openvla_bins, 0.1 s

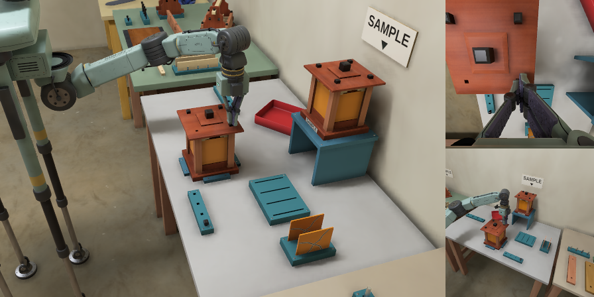R 27 -92 1236, -1 81 59, 96 -17 24, 0. Base. Camera 859, 2 -81 -59

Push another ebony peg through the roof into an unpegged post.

127 126 127 128 128 128 0 128 128 128
